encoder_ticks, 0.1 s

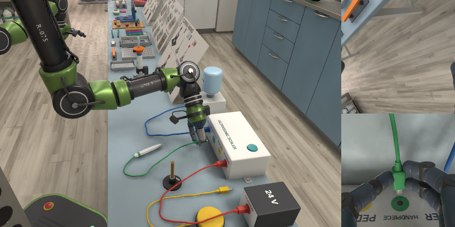R joints 39 1 93 -41 -92 -79, 353 -541 55, 10 -12 -99, 76 65 0, 10, tips 0 -13 144, 12 14 147, -12 14 146. L joints 2 19 86 -3 -111 -4, 649 245 150, 56 3 -83, -83 5 -56, 126, tips 0 75 145, 12 -74 147, -12 -74 147. Torso joints 663. Base. Camera -316 -743 664, 74 34 -58, 43 -90 1
2496,2061,3103,1584,998,1147,10,0,-13,144,12,14,147,-12,14,146,2068,2269,3021,2011,787,2002,126,0,75,145,12,-74,147,-12,-74,147,663,0,0,2048

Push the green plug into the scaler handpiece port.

2496,2086,3076,1584,989,1162,0,0,5,136,12,-2,139,-12,-1,140,2068,2268,3023,2011,787,2002,126,0,75,145,12,-74,147,-12,-74,147,663,0,0,2048
